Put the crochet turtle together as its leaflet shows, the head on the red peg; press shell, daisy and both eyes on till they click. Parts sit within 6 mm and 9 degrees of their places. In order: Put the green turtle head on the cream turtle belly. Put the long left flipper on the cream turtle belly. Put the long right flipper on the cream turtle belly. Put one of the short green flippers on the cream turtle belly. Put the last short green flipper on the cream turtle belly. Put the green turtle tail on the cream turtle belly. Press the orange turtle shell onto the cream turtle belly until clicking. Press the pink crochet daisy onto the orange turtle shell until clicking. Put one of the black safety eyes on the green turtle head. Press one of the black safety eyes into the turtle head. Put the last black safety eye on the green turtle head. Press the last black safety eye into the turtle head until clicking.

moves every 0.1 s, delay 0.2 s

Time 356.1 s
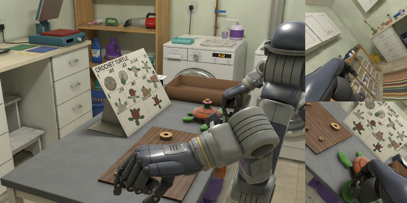C520 R583633582494600501403494522002t515534624i516560625m506543572r490541564l479540558e657628536 L497590380451587496587550507027t515482624i515424625m507456574r490460566l479461560e565617425

Rm500500497r500500497l500500498
Rm500500497l500500498
Rt501508498m500500497r500501497l500500498
hold
R501498500m500500497r500501497l500501498
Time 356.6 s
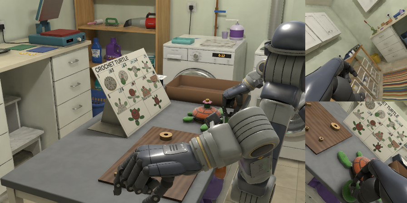C520 R583633582494600501403494522002t515535623i516559624m506544568r490540560l479540554e657628536 L497590380451587496587550507027t515482624i515424625m507456574r490460566l479461560e565617425

R501496500
hold
Rm500501498r500501499l500501499
hold
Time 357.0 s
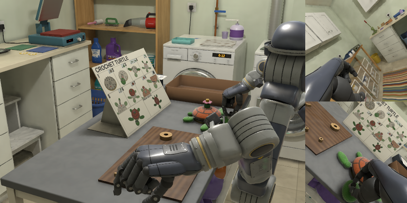C520 R583632582494600501403494522002t515535623i516559624m506544565r490541557l478541552e657628537 L497590380451587496587550507027t515482624i515424625m507456574r490460566l479461560e565617425

hold
R501500500
R501502500t500506498i501493498r500501500
Rt500502499i500498499
Rt500499500i500501500r500499500
Rt500498500i500502500r500499500
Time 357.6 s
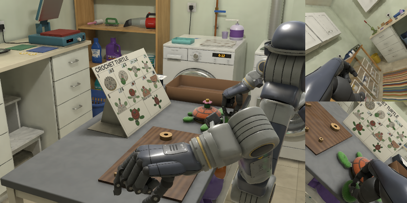C520 R582633582494600501403494522002t515534623i516559625m507545563r490542556l478542551e657628537 L497590380451587496587550507027t515482624i515424625m507456574r490460566l479461560e565617425

Rt500497500i500503500
Rt500498500
Rm500500501
Rt500498500i499502500m500500502r500498503l500500503
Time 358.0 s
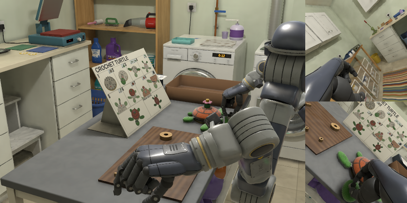C520 R582633582494600501403494522006t515532623i516561625m507545563r490542556l478542551e657628536 L497590380451587496587550507027t515482624i515424625m507456574r490460566l479461560e565617425

Rt500497501i499502501m500499507r500499506l501498505
Ri500502501m500499505l500499503
R502498500m500498505r500500503l501498505
R502491501m500499504r500500502l501498503
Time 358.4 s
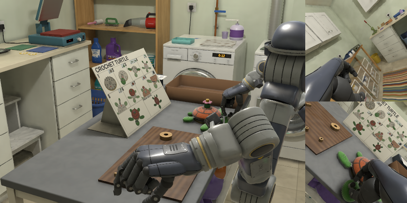C520 R582633582494600501403494522010t515529624i515565625m507544567r491540561l478540555e657628536 L497590380451587496587550507027t515482624i515424625m507456574r490460566l479461560e565617425

R502483502501499501500t500496500i499504500r500500502
R502478505503497503500t500489500i499511500l500500502
R503476509505495504500m500501502r499500502
R504475513508493505500
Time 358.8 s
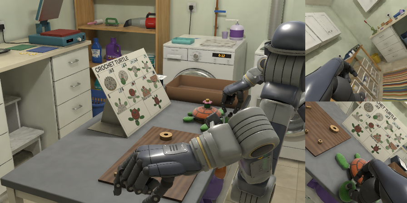C520 R583628582493600502402493520014t515526624i515568626m507542572r491540564l479538558e657628540 L497590380451587496587550507027t515482624i515424625m507456574r490460566l479461560e565617425

R505476515510491507500m500501502r500500502e504498517
R505477516510491508500
R505479516509492508500
R504483513507493507500
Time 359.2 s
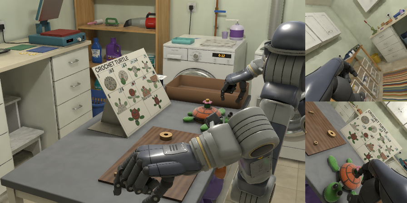C520 R584617589484598514402482508027t515517624i515576626m507543574r490540566l479539560e657627548 L497590380451587496587550507027t515482624i515424625m507456574r490460566l479461560e565617425

R504487510505494505500
R502493506503497502500
hold
R501500500
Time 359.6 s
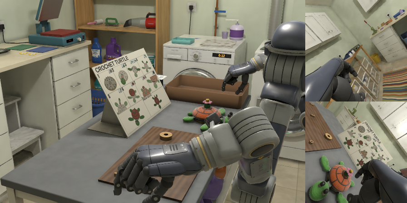C520 R584611594474594521404474496028t515517624i515576626m507544574r490540566l479539560e659627553 L497590380451587496587550507027t515482624i515424625m507456574r490460566l479461560e565617425

hold
hold
hold
hold
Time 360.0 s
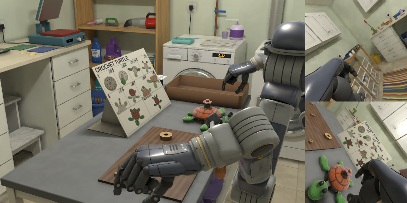C520 R584610594474594521404474496028t515517624i515576626m507544574r490540566l479539560e659627554 L497590380451587496587550507027t515482624i515424625m507456574r490460566l479461560e565617425

hold
hold
hold
hold
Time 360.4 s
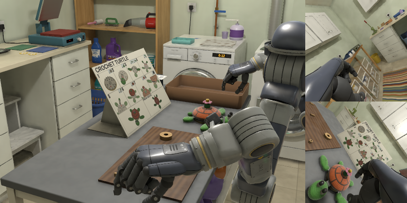C520 R584610594474594521404474496028t515517624i515576626m507544574r490540566l479539560e659627554 L497590380451587496587550507027t515482624i515424625m507456574r490460566l479461560e565617425

done
